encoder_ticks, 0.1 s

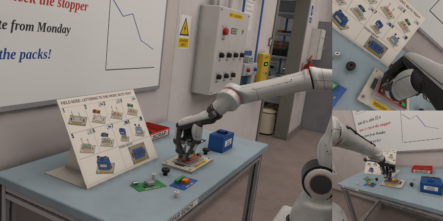R joints -12 -15 126 -25 35 15, 543 95 53, 5 -1 -100, 100 0 5, 4, tips 21 54 177, 34 80 178, 9 78 178, -14 59 85, -31 57 76. Torso joints 358. Base. Camera -67 1358 513, 48 -85 -21, -85 -51 10
1906,1881,3482,1758,2450,2215,4,21,54,177,34,80,178,9,78,178,-14,59,85,-31,57,76,358,0,0,2048

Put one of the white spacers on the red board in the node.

1907,1882,3483,1759,2448,2216,7,21,53,177,34,83,178,9,81,178,-15,59,85,-30,57,76,358,0,0,2048
